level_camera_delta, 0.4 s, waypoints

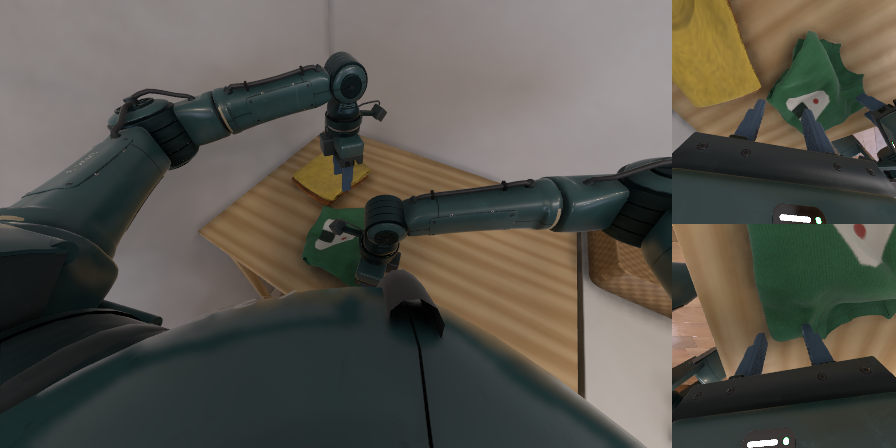R 74 475 210, 0 100 0, 33 0 94, 50. L 14 356 411, 0 100 -1, 30 -1 -95, 51. Base. Head 14 53. Camera 1274, 0 79 61, 100 0 0

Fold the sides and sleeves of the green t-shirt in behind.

R499520500500500500500 L500500500 B500500500
